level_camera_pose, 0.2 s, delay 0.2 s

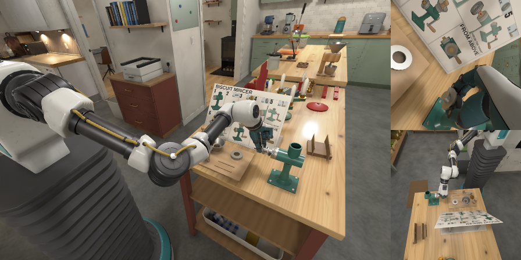R 235 493 562, 23 93 -27, 52 12 84, 13, tips 16 32 124, 24 62 125, 7 59 126, -10 43 56, -22 42 51. Base. Camera 1492, -4 56 83, 100 8 0
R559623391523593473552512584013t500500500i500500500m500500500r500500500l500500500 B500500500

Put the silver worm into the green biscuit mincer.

R561623389523593473553512584001t499519493i499495498m499486493r500499500l501499501
